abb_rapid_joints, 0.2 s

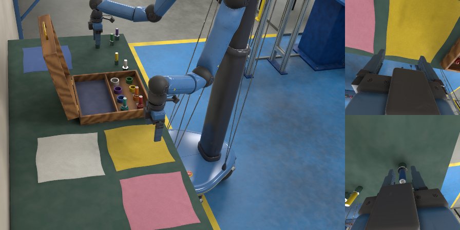R joints 29 24 72 0 -96 -29, 517 -456 49, 0 0 -100, 0 -100 0, 46. L joints 30 17 98 0 -115 -30, 467 435 132, 0 0 -100, 0 -100 0, 94. Torso joints 780. Base. Camera 893 1482 1162, -33 -69 -64, -93 34 11
T_ROB_R: MoveAbsJ [28.9,23.7,72.2,0.1,-96.2,-28.8], vmax, fine, tool0;
T_ROB_R: g_MoveTo 45.6;
T_ROB_L: MoveAbsJ [29.6,16.8,97.7,0.0,-114.5,-29.6], vmax, fine, tool0;
T_ROB_L: g_MoveTo 94.0;
Set_torso [779.6];
Set_base [0.0,0.0,0.0];

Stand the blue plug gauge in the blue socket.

T_ROB_R: MoveAbsJ [28.8,23.4,71.9,0.1,-95.5,-28.7], vmax, fine, tool0;
Set_base [0.0,0.2,0.0];
